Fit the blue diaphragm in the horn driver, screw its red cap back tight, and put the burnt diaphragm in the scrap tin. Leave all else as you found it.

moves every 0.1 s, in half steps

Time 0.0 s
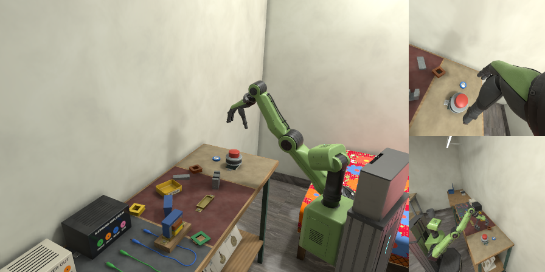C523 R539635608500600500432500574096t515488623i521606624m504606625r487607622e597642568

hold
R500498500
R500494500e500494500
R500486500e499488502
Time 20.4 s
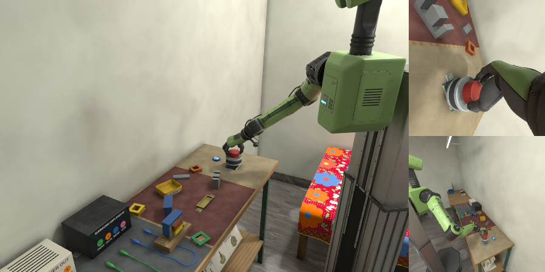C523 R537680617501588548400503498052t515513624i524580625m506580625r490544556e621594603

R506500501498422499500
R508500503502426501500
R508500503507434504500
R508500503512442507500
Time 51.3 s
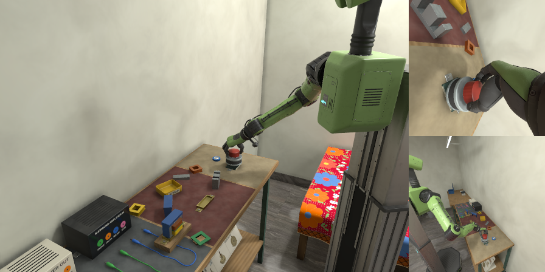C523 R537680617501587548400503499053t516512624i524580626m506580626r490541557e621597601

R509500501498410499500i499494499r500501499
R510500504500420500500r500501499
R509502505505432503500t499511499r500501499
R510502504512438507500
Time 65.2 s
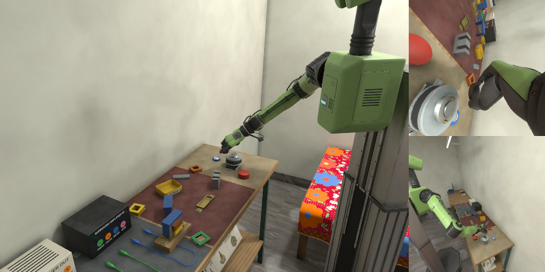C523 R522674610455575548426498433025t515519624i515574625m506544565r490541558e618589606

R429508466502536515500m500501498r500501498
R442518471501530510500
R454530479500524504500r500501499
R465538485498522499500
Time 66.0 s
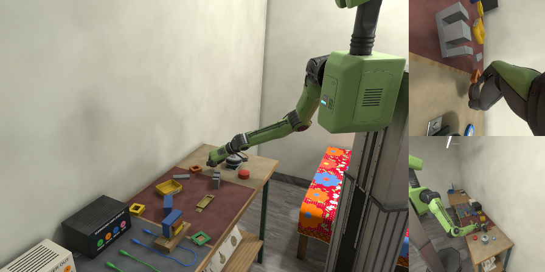C523 R509692604476577559406498465026t515518624i515574625m506545563r490543556e609621581

R498550499495510492500
R501532498
R501516498
R502504501500500500500
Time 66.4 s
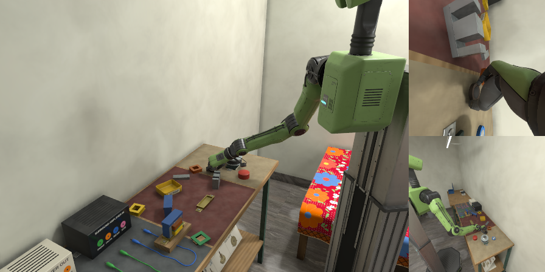C523 R509698604479578559405500467026t514518624i515574625m506545563r490543556e604624576

R502502501t502516497i502485497
hold
Rt502510499i502490499
Rt500502500i500498500
Rt500499500i500501500
Rt500498500i500503500
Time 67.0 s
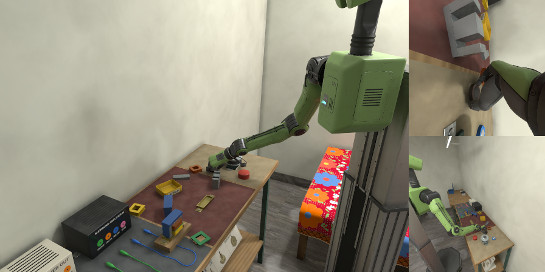C523 R509698604479578559405500467028t513517624i514575625m506545563r490543556e604624576

Rt500497500i500504500
Rt500495500i500506500m500500501r500500501
Rt501493500i500509500m500499505r500499505
R500500500t502493500i501509500m500500506r500497506
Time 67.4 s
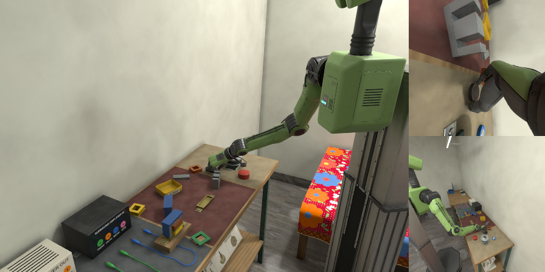C523 R509698604479578559405500467036t513512624i514582625m506544566r490542559e604624576

Rt502494500i501507500m500500506r500497507
Rt503496500i501504500m500500506r500499505
Ri501502500m500499505r500500504
Rt503499500
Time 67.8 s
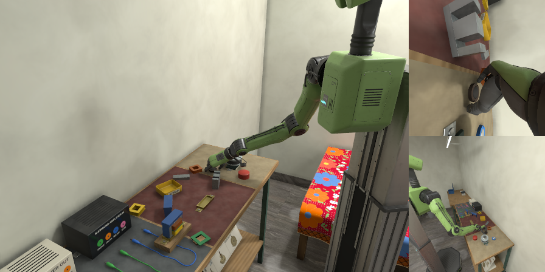C523 R509698604480578559405500467043t514508624i515587625m506543573r490540565e604624576

R500492500t501506500i500495500
R501468503t501512500i500489500m500500498r500501498
R496446510499506502500t500517499i500484499m500500497r500500497
R492440524496518500500t500498500i500501500m500500501r500500501
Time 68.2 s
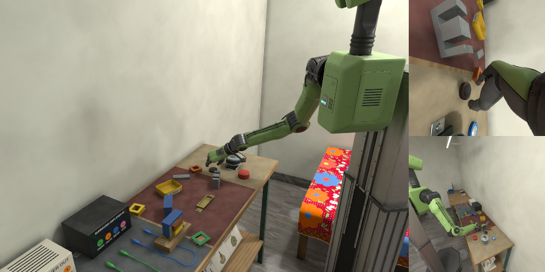C523 R509690605481579559404499471024t516520624i515574625m506543572r490540563e607622579

R488444538495532497500
R486446550493544496500
R487448555490552496500
R492448559491556499500
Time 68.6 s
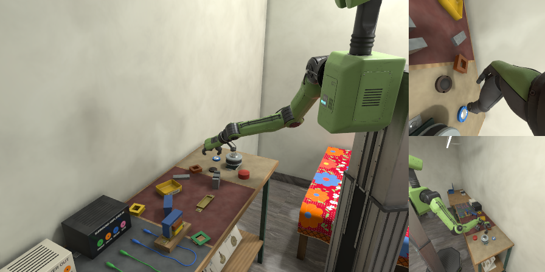C523 R507679616504583556400501505037t516511624i515583625m506543574r490540566e601618584

R496446559492560502500
R501440559491566504500
R505436560492570505500
R510434553494570506500
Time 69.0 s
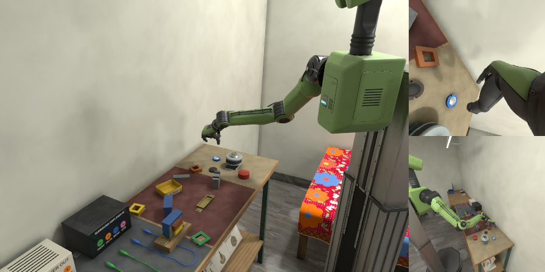C523 R508667628526587543415500553038t516511624i515583625m506543574r490540566e591613587

R515434544494568506500
R521436539496566507500
R522442530497562508500
R520452522499550506500
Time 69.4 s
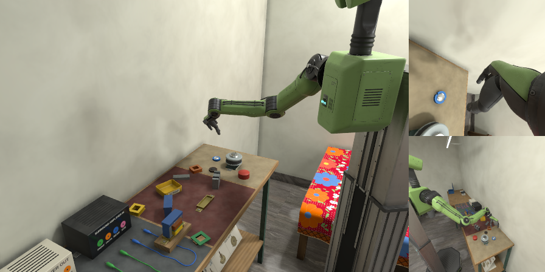C523 R512654635537590524450498586038t516511624i515583625m506543574r490540566e581607589

R515466514498536503500
R509482505499518502500
hold
hold
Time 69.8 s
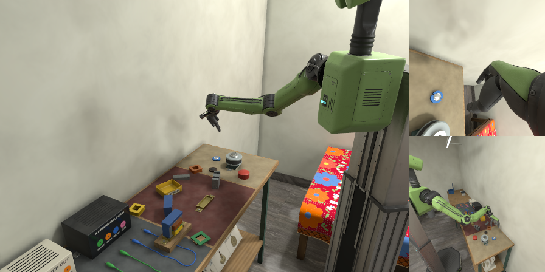C523 R514651636538590518461498592038t516511624i515583625m506543574r490540566e578605589

hold
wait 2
R500504500
R500514500e500514500
R501528498e500530500
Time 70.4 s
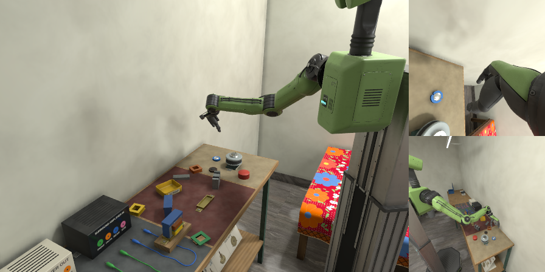C523 R514652636538590519460498592038t516511624i515583625m506543574r490540566e578606589

R500540500e500540500
R500548500e501544498
R498550499e501546498
R498548499e501544498
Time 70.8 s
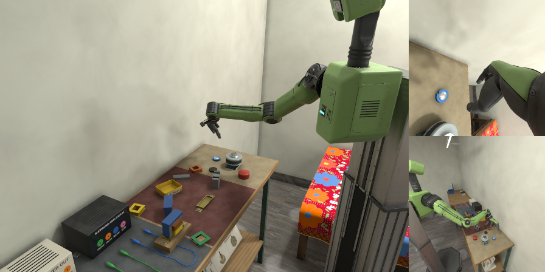C523 R514662636538590518460498592038t516511624i515583625m506543574r490540566e578616589

R498546499e500544500
R500544500e500544500
R500544500e500544500
R500544500e500544500
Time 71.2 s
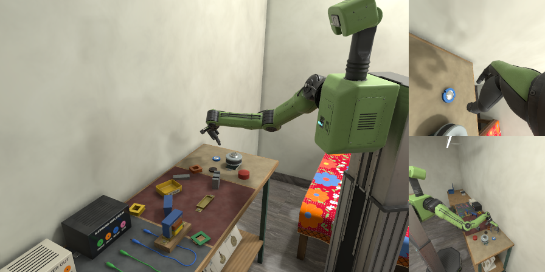C523 R514672636538590518460498592038t516511624i515583625m506543574r490540566e578626589

R498544499e500544500
R498542499e500544500
R498544499e500544500
R500544500e500544500
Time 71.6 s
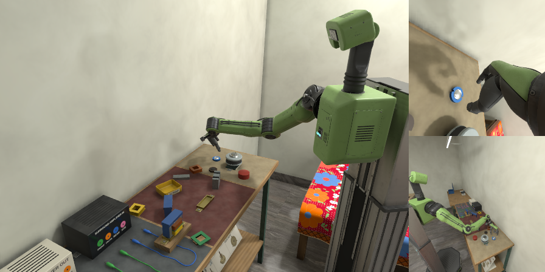C523 R514682636538591518460498592038t516511624i515583625m506543574r490540566e578636589

R501538498e500542500
R501526498e501536503
R500512500e499520502
hold
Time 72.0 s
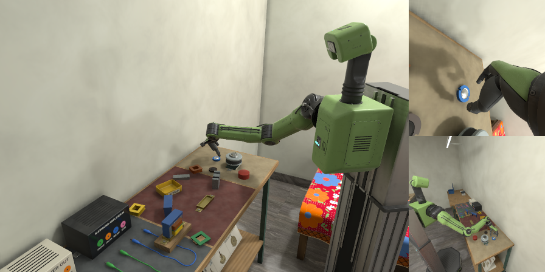C523 R514688636539590519460498592038t516511624i515583625m506543574r490540566e578643589

hold
hold
hold
R501524498497500501500t500501500i500499500
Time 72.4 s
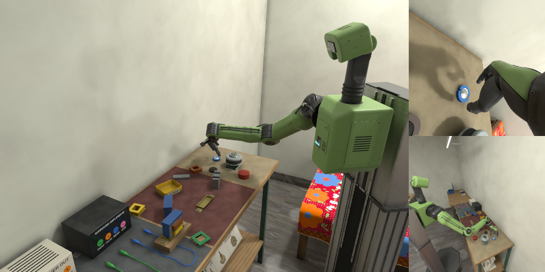C523 R514689636538590519460498592038t516511624i515583625m506543574r490540566e578643589

R501546498496498502500
R500548500496498502500
R500538500496498502500
R500520500
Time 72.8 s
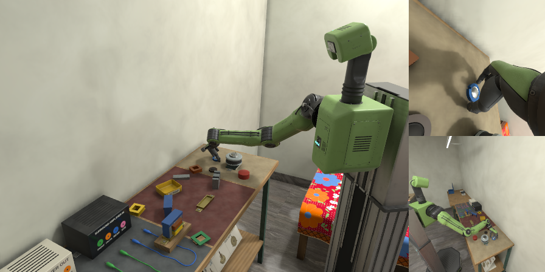C523 R514698636537591516459500591036t515511624i515582625m506543574r490540566e578645587

hold
hold
Rt500508500i500495500
Rt500510500
Ri500495500
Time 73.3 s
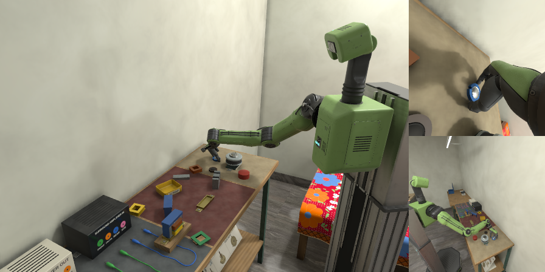C523 R514698636537592516459500591031t515516624i515580625m506543574r490540566e578645587

Rt500503500i500495500
Rt500503500i500495500
Ri500499500
Rt501505499i501495499m500500499r500500499
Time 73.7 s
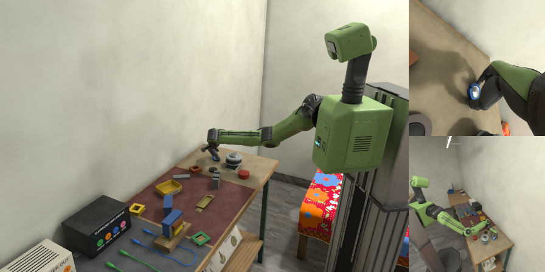C523 R514698636537592516459500591026t514519624i515577625m506543574r490540566e578645587

Rt502511498i502488498m500500497r500500497
Rt502516497i502483497
Rm500500497r500500497
Rt502517497i502483497m500500497r500500497
Rm500500497
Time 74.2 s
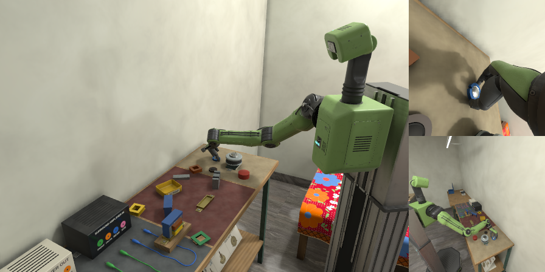C523 R514698636537592516459500591024t514520624i515575625m506543570r490540562e578645587

Rm500500497r500500497
Rm500500497r500500497
hold
R500500500m500500497r500501497
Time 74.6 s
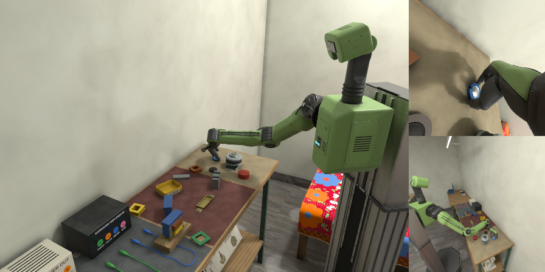C523 R514698636537592516459500591024t514520624i515575625m506543567r490540559e578645587

R500492500e502490501
R500476500e503474499
R503462499m500501498r500501499e502462501
R503452499e502456501
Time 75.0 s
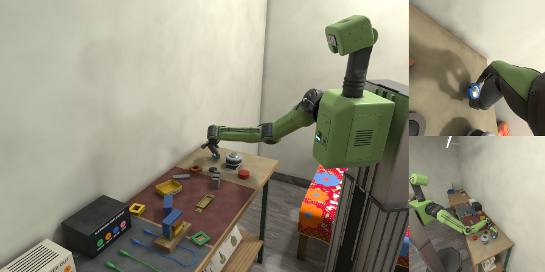C523 R514693636537592516459500591024t515520624i515575625m506544564r490541557e578640587

R500444500e501454503
R500446500m500501499r500501499e501454503
R500450500e502456501
R503456499e502456501
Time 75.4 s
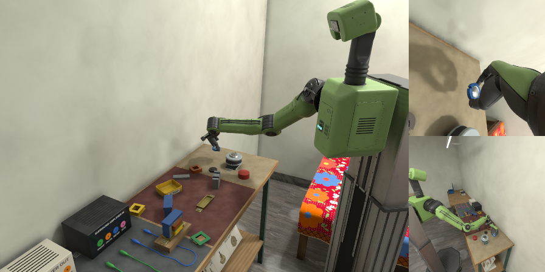C523 R514680636537591517459500591025t515520624i515575625m506545563r490543555e578630588

R503454499e500456500
R500454500e500456500
R500454500e500456500
R500454500e500456500
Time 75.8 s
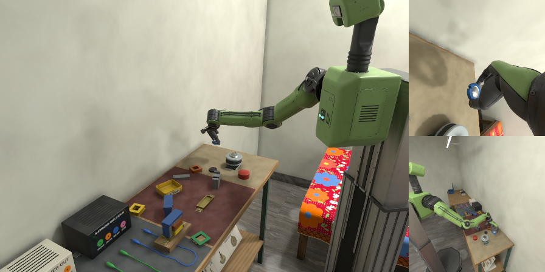C523 R514670636537591517459500591025t515520624i515575625m506545563r490543555e578620588

R501456498e502456501
R503456499e502458501
R503462499e501458498
R500472500e499464497
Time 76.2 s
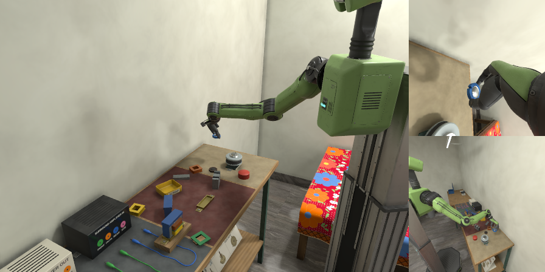C523 R514661636537591517459500591025t515520624i515575625m506545563r490543555e578610587

R500486500
hold
hold
hold
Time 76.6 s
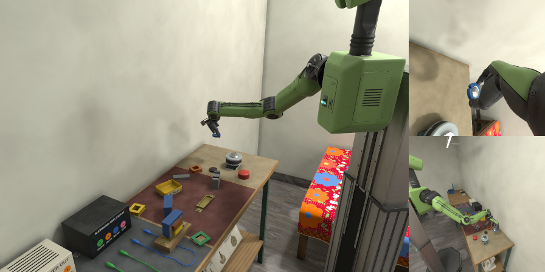C523 R514661636537591516459500591025t515520624i515575625m506545563r490543555e578608587

hold
R502500497
R512506489503496499500
R524516480506488499500
R539524468508478498500
